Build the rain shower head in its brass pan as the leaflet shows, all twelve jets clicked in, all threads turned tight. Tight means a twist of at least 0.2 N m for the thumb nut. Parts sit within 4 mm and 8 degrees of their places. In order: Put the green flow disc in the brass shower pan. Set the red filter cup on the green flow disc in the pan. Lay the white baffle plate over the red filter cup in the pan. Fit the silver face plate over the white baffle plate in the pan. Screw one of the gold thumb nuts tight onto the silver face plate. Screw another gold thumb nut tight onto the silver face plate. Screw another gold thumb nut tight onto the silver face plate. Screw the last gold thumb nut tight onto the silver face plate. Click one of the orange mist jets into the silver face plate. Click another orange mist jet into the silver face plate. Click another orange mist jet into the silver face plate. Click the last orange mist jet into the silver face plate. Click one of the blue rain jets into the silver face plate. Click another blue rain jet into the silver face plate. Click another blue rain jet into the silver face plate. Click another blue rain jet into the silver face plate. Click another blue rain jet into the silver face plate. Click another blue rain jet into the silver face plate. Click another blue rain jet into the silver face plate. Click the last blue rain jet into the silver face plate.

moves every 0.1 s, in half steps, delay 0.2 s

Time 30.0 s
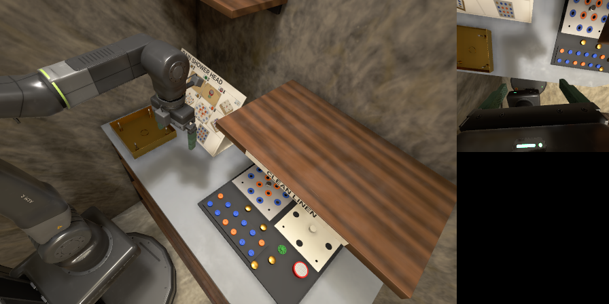C552 R474626359500600500581500441110e402556302

hold
R500504500
R500516500e500516500
R499530499e500534500
R499542499e499544499
R499552501e500544500
R499552501e501544501
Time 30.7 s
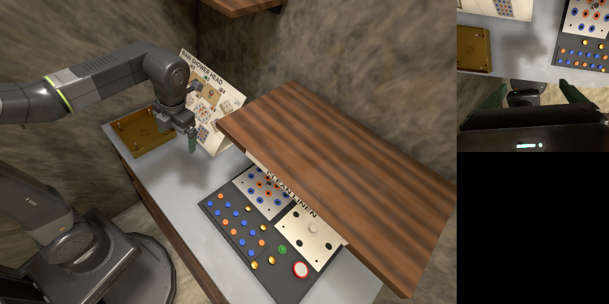C552 R474631359500600500581500441110e402559302

R499546499e500544500
R499542499e500542500
R499540499e500542500
R500540500e500542500
R500542500e500542500
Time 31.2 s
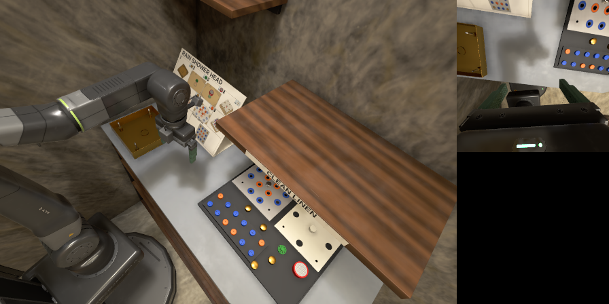C552 R474644359500600500581500441110e402571303

R500538500e500542500
R500528500e499542499
R499514499e499528499
hold
hold
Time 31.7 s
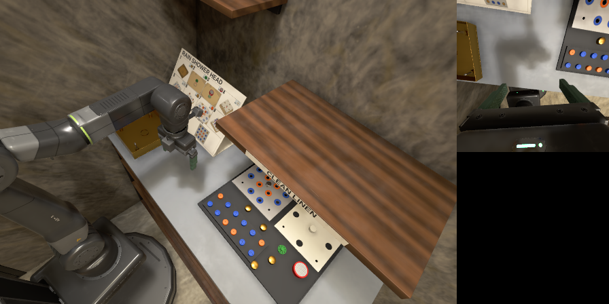C552 R474653359500600500581500441110e402582302

hold
hold
R500500500
B498494499
B493482497
B487467494
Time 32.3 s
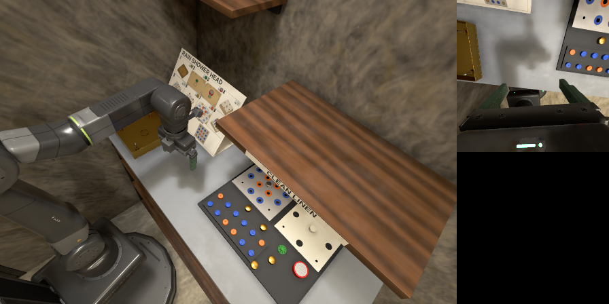C552 R474653359500600500581500441110e402583302

B482456491
B479449490
B479446490
B480449491
B483457492
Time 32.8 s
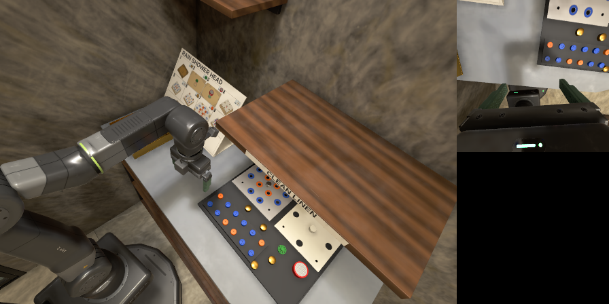C552 R488653338500600500579500439110e413583286

B488469494
B493483496
hold
hold
hold
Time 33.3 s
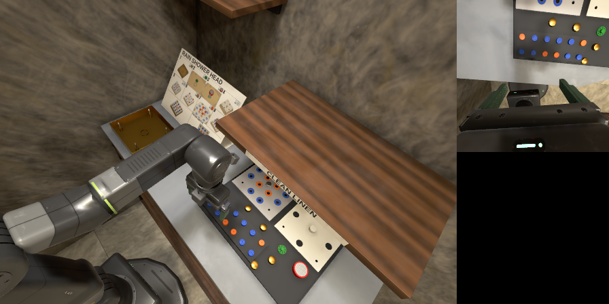C552 R499653319500600500578500437110e424583267

hold
hold
hold
hold
R522502492507492498500
R550506485512484495500
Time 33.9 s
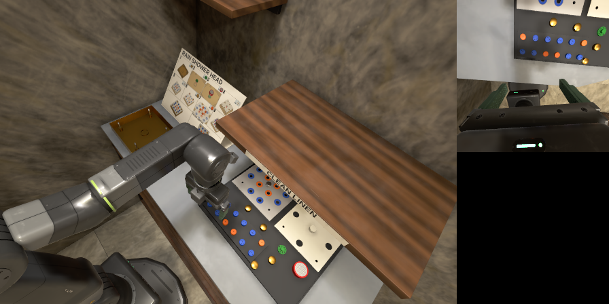C552 R499653320500600500578500437110e424583267

R572510477518480491500
R580510476520476488500
R583510473522476487500
R582510475520476486500
R572508477516478487500
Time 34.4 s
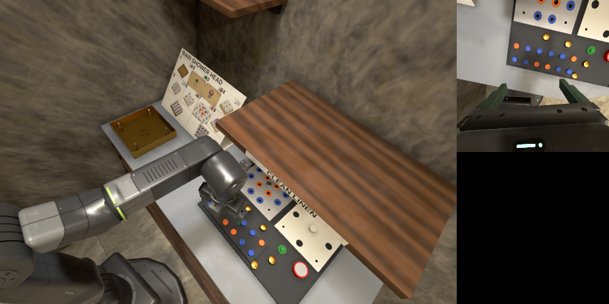C552 R513655316504599513586503449110e428583269

R557506483512482489500
R530504489508492494500
R510500495
hold
hold
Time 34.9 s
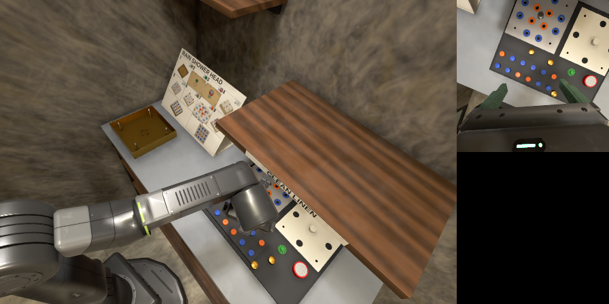C552 R530658310510596527594500465110e435584271

hold
hold
R496500502
hold
R496498502
hold
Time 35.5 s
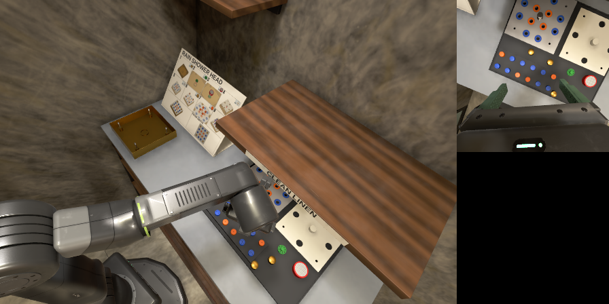C552 R529658310510596528593500464110e435584271

R497498500500498500500
hold
R510506498501508498460
R528520495503522497460
R546534489505534497460
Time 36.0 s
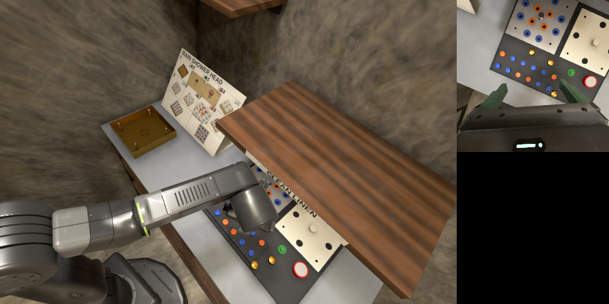C552 R529657311510596528593500464110e435584271

R561544484507546495460
R565550479508554494460
R560550475508554494460
R559548474506554492500
R559546477505554491500
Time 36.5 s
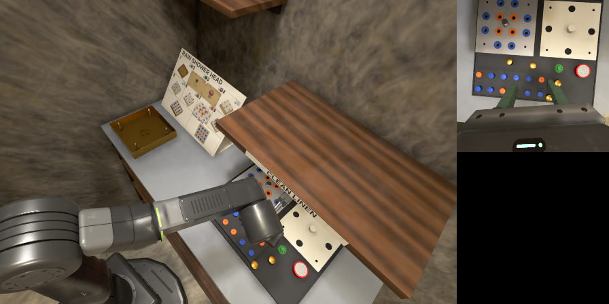C552 R543668307524593526573500432051e442585273

R564544481505552491500
R570544483504552493500
R567538486502546494500
R555532491500536494500
R534520494501524496500
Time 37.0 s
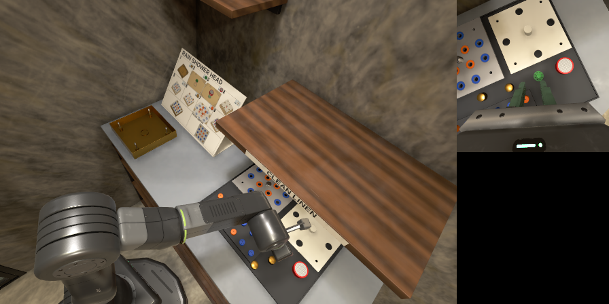C552 R561681301540591514533500406030e453588277

R514508499500512497500
R501498498
hold
hold
hold
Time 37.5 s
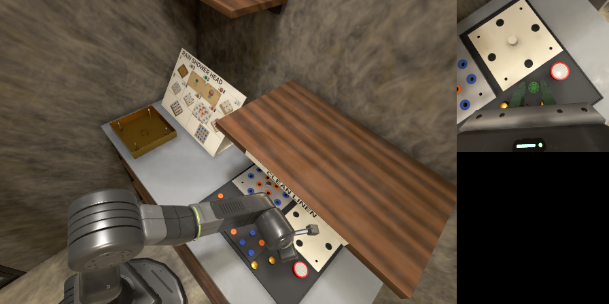C552 R568684300544590508518500402030e460591280

R496516499
R494534498
R497538497
R498532499
R497522500
R497514500
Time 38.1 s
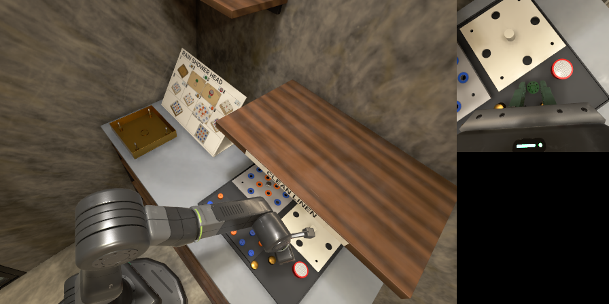C552 R567691300544590508518500402030e462592281

hold
hold
R497498500500500500470
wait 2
R498498499
hold
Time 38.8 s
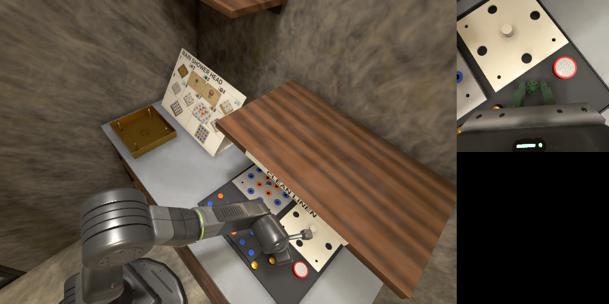C552 R567694300544590508518500402030e464593281

hold
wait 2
R497478500
R495456503
R475436521500496500500
R451430540500492500500
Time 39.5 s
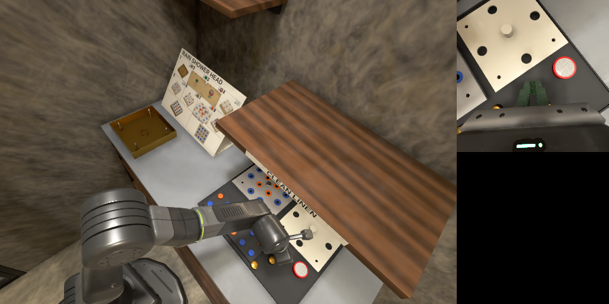C552 R567694300543590508518500402011e463593281

R423448563500490500500
R403474580500488503500
R395492590500488503500
R395498590502488501500
R394500591500490500500
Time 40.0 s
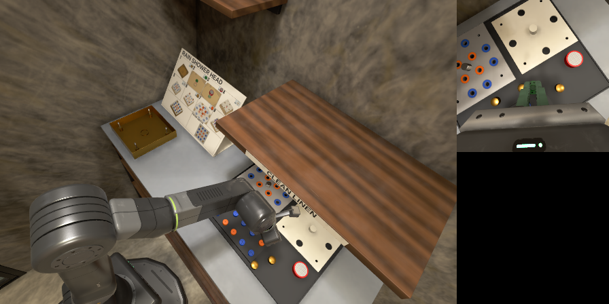C552 R552679312543590511525500403011e448587279

R394500591500490500500
R394500591500488503500
R395500590500488503500
R397500591502488501500
R395500590502488501500
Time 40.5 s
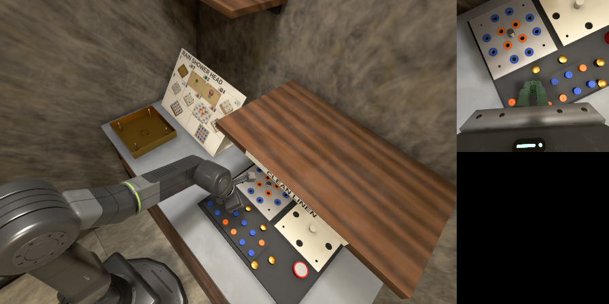C552 R524679336541590514535499406011e435585279

R395500590502488501500
R394500591502488501500
R396500592502488501500
R396500592502488501500
R396502592502490501500
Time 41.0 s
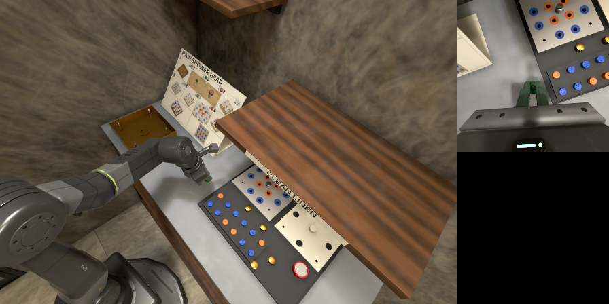C552 R497679360539590519544499410011e429585281

R397502591502488501500
R397500591502488501500
R396500592502488501500
R394500591500488500500
R395500590500488500500
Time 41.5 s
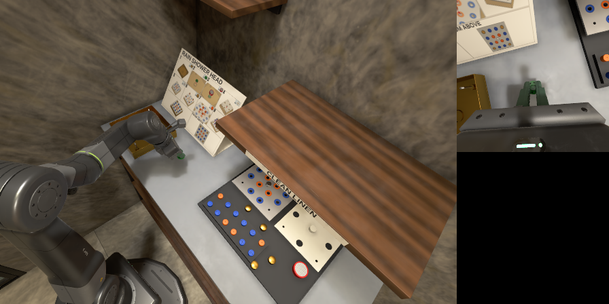C552 R469679385537590523553500415011e424587292

R397500591502490501500
R398500589502490501500
R399500588502488501500
R403504583503488500500
R424518564503490500500
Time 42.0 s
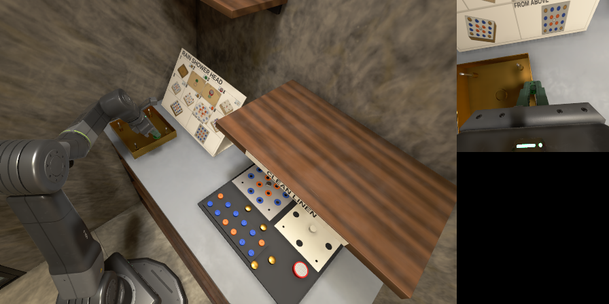C552 R441679409535590526561499421011e416593308

R448532543501492498500
R476542522
R493544505
R501528498
R501508496
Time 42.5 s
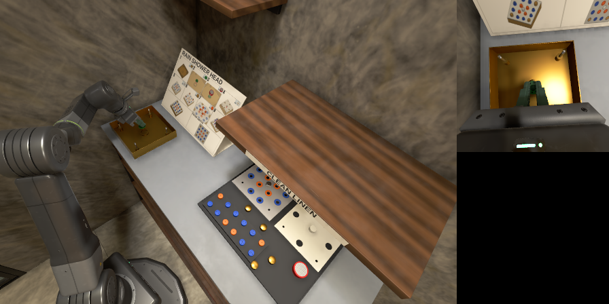C552 R423684424533589530567499426011e408600322

hold
R500498497
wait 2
R503498497
R504498495
hold
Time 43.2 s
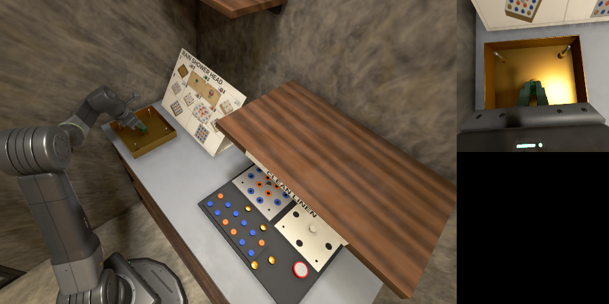C552 R423689425533589530567500426011e408601323

hold
hold
R501510498
R504520498
R504518498
R501510498
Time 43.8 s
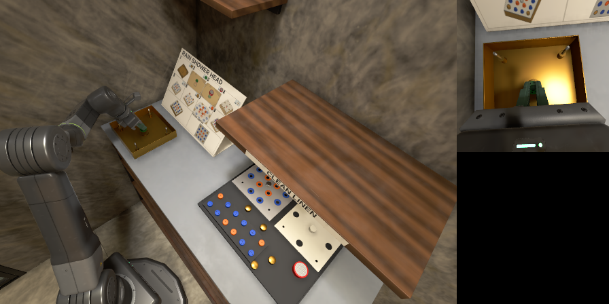C552 R424690424533589530567500426011e408601323

R500508497
R500508497
hold
R501500498
hold
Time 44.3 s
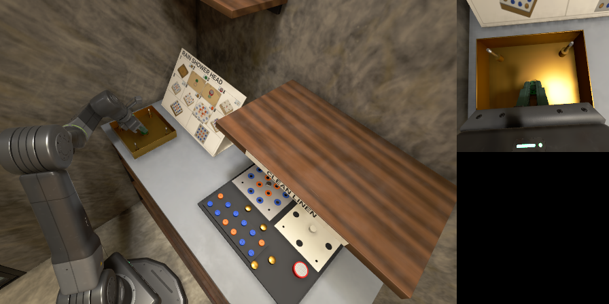C552 R424694424533589530567500426011e408602324

hold
hold
R500498497500500500517
hold
hold
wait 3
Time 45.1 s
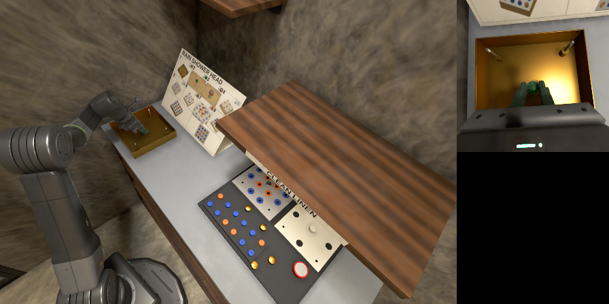C552 R424695424533589530567499426028e408602324

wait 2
R501480498
R504458495502500501534
R521436478502504501500
R542428460499508502500
R569444438499510502500
R588470420500510500500
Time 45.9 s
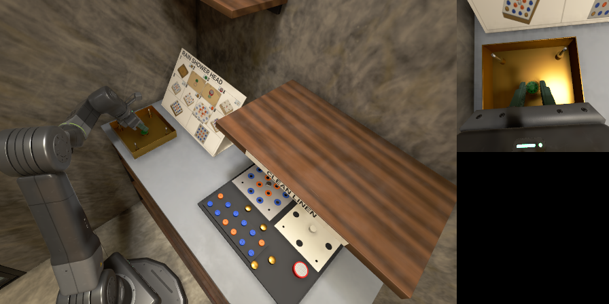C552 R426687423533589530567500425032e410599320

R598488410500510500500
R599494408499510502500
R599498408499510502500
R598500410498510499500
R598500410498510499500
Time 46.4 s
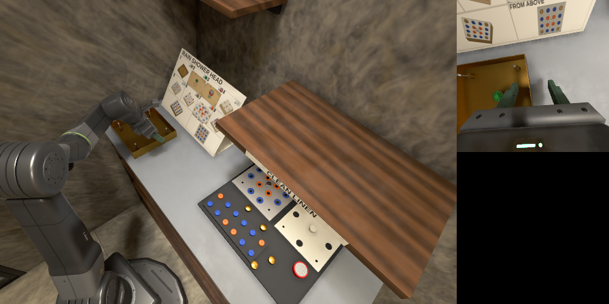C552 R448679403535590526560501420062e419590303

R599500408500510500500
R600498409500510500500
R599498411498510499500
R599498411498510499500
R598498410500510500500
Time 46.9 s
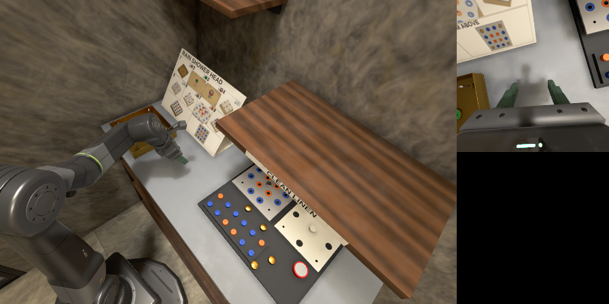C552 R475679378536590523552501415062e425586288

R598498410500510500500
R599498411498510499500
R599500411498510499500
R599500411498510499500
R599498411498512499500
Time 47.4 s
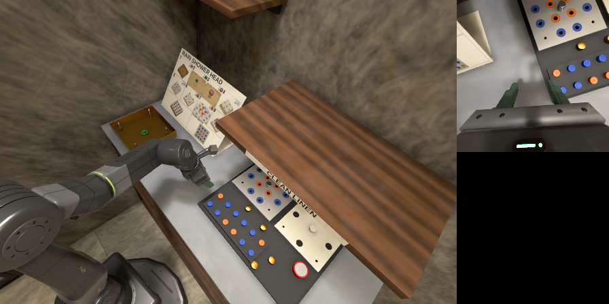C552 R501679355538590520545501411062e429584278

R601498412498512499500
R601500412498510499500
R601500412500510497500
R599498411500510497500
R600498409498510499500
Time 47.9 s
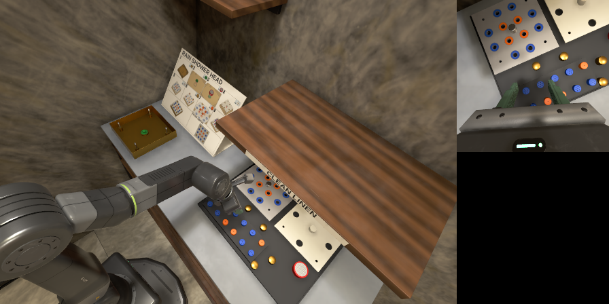C552 R527679331539591516536500407062e435585277

R602498411498510499500
R601500412498510499500
R601502412500510497500
R598504412500510497500
R592514416498510499500
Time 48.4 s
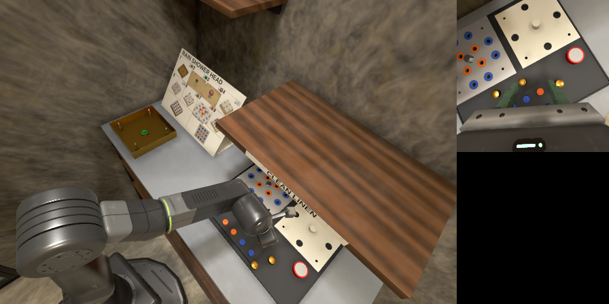C552 R554679307541590512528500404062e449587278

R583524426500510500500
R563526444501508498500
R541520461500504497500
R520508480
hold
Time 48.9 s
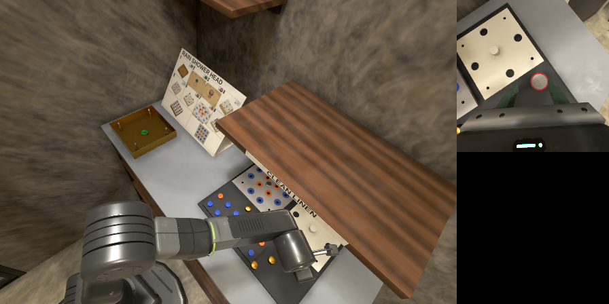C552 R577684286543590509519501402062e467594276

hold
hold
hold
hold
R495498503
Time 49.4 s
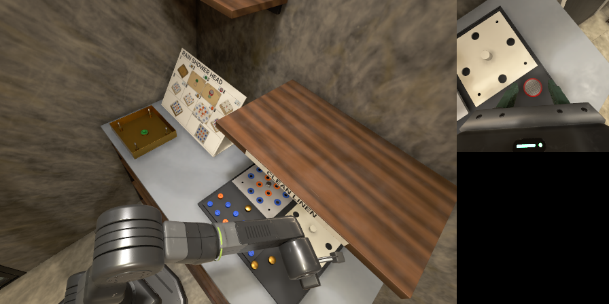C552 R580685284543590509519500402062e470595276

hold
hold
hold
R496516499
R496534499
R496538499
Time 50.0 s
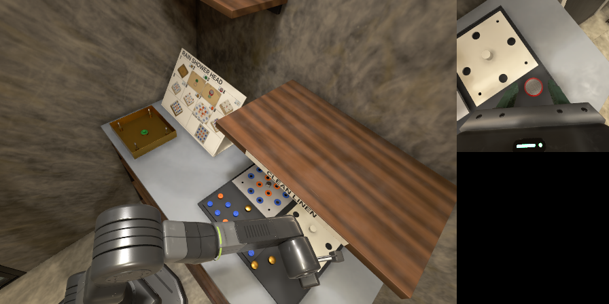C552 R580685284544590509519500402062e469595276

R497532500
R497522500
R497514500
R497504500
hold
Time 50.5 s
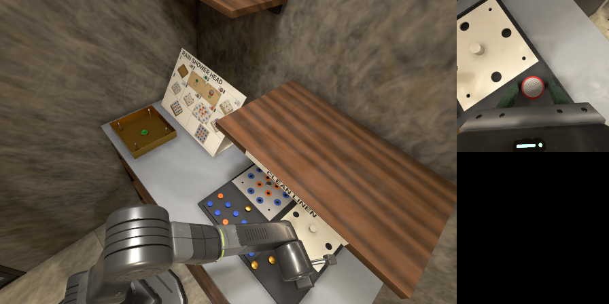C552 R579694284543590508519500402062e473597277

hold
R498498499500500500460
R498498499500502500460
R497498500500502500460
hold
hold
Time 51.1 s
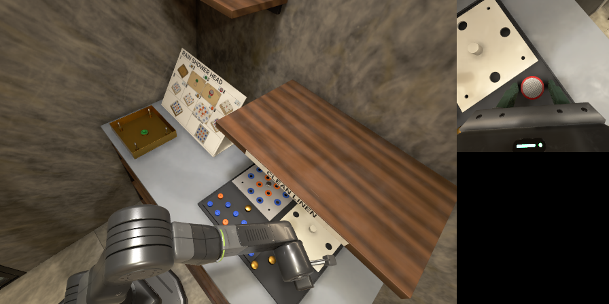C552 R579695284543590508518500402062e473597277

R498498499500498500460
R498498499500500500490
R497498500500500500490
R496498502500500500490
hold
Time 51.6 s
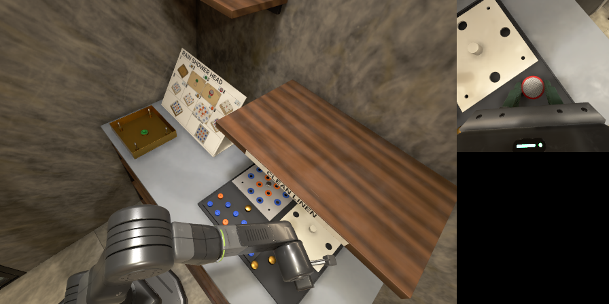C552 R579695284543590508518500402047e473597277

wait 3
R498478499
R495456503
R476436519500496500500
R456432539500494500500
R430448561500492500500
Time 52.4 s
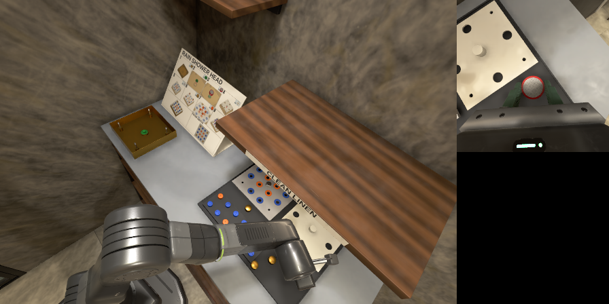C552 R579690284543590508518500402047e471596276

R410474578500490500500
R402490588500490500500
R399496588500490503500
R401498586500490503500
R402500588500490500500
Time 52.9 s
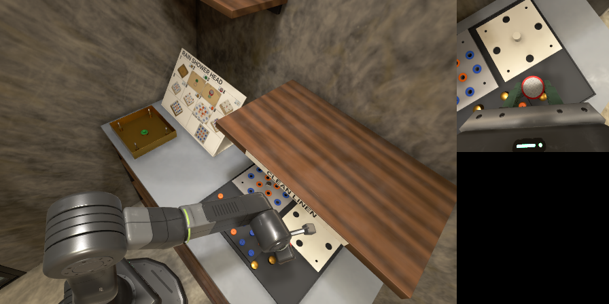C552 R560680301543590511526500403047e453589278

R401500589500490500500
R399500588502490501500
R401498586502490501500
R402498588502490501500
R402500588500490503500
